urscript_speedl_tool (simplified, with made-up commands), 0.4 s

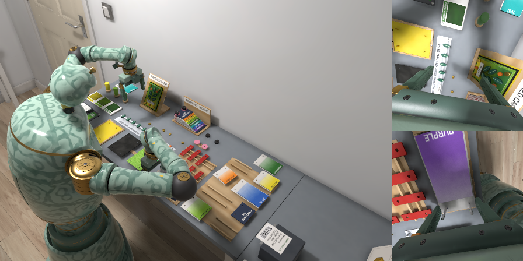R -170 1065 904, 1 100 -1, -65 0 -76, 80. L -312 937 1327, 0 100 1, 65 -1 76, 110. Base. Camera 1096, 0 67 74, 100 0 0

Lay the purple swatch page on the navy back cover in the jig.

right: speedl(in_tool([0.000, -0.001, 0.023, 0.00, 0.00, 0.00]), a=5)
right: rq_move(36)
left: speedl(in_tool([0.000, 0.000, 0.000, 0.00, 0.00, 0.00]), a=5)
left: rq_move(0)
set_base([0.000, 0.000, 0.000])
